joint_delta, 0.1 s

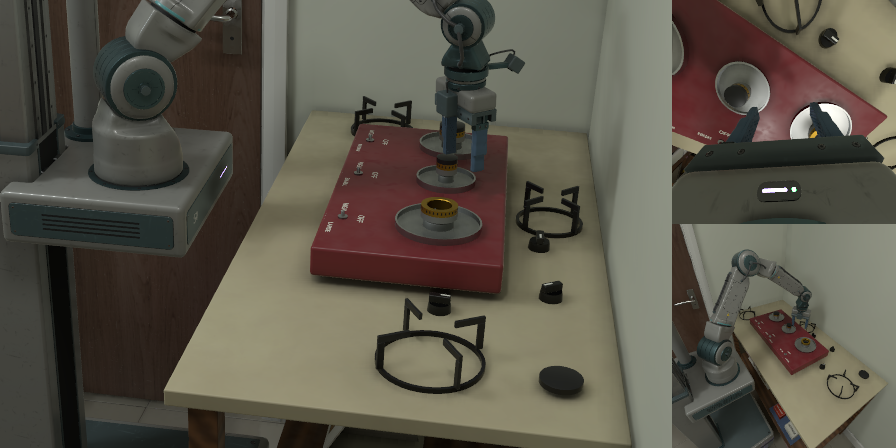R joints -32 35 -36 99 28 52 -50, 589 58 963, 5 3 -100, 57 -82 0, 73. Torso joints 521. Base. Camera 597 -1652 1627, -11 90 -42, 99 14 3

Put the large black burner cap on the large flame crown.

R563515495485532491479500 B500500500
